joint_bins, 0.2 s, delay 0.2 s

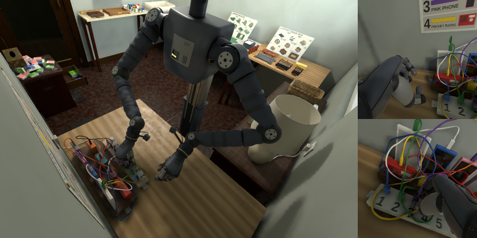R joints 44 9 -89 76 2 -53 102, 519 92 50, 8 33 -94, 100 -5 7, 0, tips 16 39 124, 17 56 125, 7 45 63, -10 43 56, -22 42 51. L joints 9 59 -59 115 -39 -54 138, 476 255 144, 57 -33 -75, -77 -53 -36, 18, tips 17 -24 107, 17 -70 108, 6 -44 74, -10 -40 66, -22 -39 59. Torso joints 886. Base. Camera 708 497 856, -56 -42 -72, -69 71 12

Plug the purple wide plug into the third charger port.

131 129 126 131 130 126 130 6 126 103 135 125 152 136 128 126 133 128 126 133 128 127 132 126 144 133 138 133 130 132 102 127 134 134 127 124 132 128 128 128 128 128 128 128 128 128 128 128 128 128
